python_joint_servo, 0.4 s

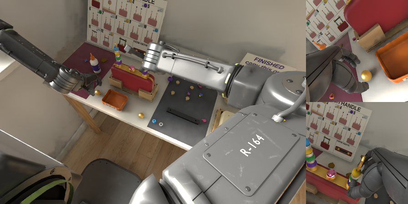R joints 88 37 -110 110 38 -46 107, 531 -31 191, 0 42 -91, 100 -1 0, 20, tips 14 17 91, 14 62 92, 5 36 62, -8 33 56, -18 33 50. L joints 77 42 -127 118 16 -69 119, 425 166 41, -1 0 -100, -99 -17 1, 45, tips 13 -11 104, 20 -68 105, 6 -68 105, -8 -34 55, -18 -33 50. Torso joints 786. Base. Camera 149 -220 644, 47 17 -87, 41 -91 4
right.servo_j([1.534, 0.646, -1.913, 1.920, 0.657, -0.811, 1.873])
right.gripper.move(0.020)
right.move_thumb(0.014, 0.017, 0.091)
right.move_index(0.014, 0.062, 0.092)
right.move_middle(0.005, 0.036, 0.062)
right.move_ring(-0.008, 0.033, 0.056)
right.move_little(-0.018, 0.033, 0.050)
left.servo_j([1.342, 0.725, -2.223, 2.057, 0.277, -1.211, 2.070])
left.gripper.move(0.045)
left.move_thumb(0.013, -0.011, 0.104)
left.move_index(0.020, -0.068, 0.105)
left.move_middle(0.006, -0.068, 0.105)
left.move_ring(-0.008, -0.034, 0.055)
left.move_little(-0.018, -0.033, 0.050)
torso.move(0.786)
base.move(0.000, 0.000, 0.000)

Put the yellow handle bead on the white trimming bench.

right.servo_j([1.533, 0.647, -1.913, 1.921, 0.655, -0.811, 1.874])
right.gripper.move(0.011)
right.move_thumb(0.014, 0.023, 0.090)
right.move_index(0.014, 0.057, 0.092)
right.move_ring(-0.009, 0.033, 0.056)
right.move_little(-0.017, 0.033, 0.050)
left.move_thumb(0.013, -0.010, 0.104)
left.move_index(0.020, -0.069, 0.105)
left.move_middle(0.005, -0.069, 0.105)
